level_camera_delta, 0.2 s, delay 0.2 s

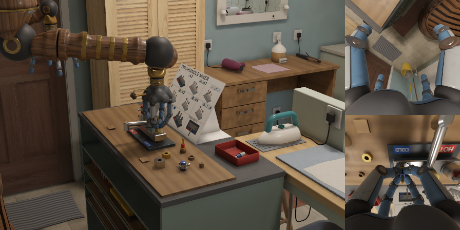R -69 772 1972, 0 100 0, 33 0 94, 13, tips 0 -16 179, 17 0 179, 0 16 179, -16 0 178. L -577 601 2294, 0 100 0, 43 0 -90, 195, tips 0 110 179, 110 0 179, 0 -110 179, -110 0 179. Base. Camera 884, 0 35 94, 100 1 0

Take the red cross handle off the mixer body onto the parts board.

R499491500500500500523t500488499i512500499m500512499r488500500 L500500500 B500500500
